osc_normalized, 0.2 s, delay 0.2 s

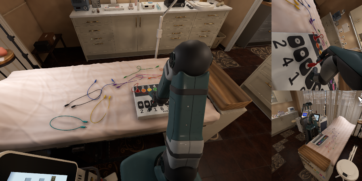R 498 -94 85, 8 -33 -94, 98 22 0, 10, tips 17 30 107, 18 64 108, 6 44 75. Base. Head -12 49. Camera 16 157 798, 64 -14 -75, -21 -98 0

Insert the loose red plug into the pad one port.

[-0.008, 0.006, 0.000, 0.140, 0.008, -0.170, 0.79, 0.000, 0.000, 0.000, -0.004, -0.006, -0.004, 0.000, 0.000, 0.000, 0.000, 0.000, 0.000, 0.000, 0.000]
